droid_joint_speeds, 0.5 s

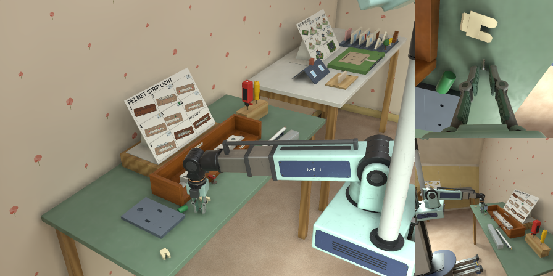R joints -15 80 67 81 -4 -80 86, 633 142 17, 2 -6 -100, -94 -33 0, 17. Torso joints 661. Base. Camera -223 1178 1107, 53 -68 -50, -81 -59 -5

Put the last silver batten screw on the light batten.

[0.04, 0.10, -0.011, -0.011, -0.01, -0.04, 0.03, 0.92, 0.000, 0.000, 0.000, 0.000]
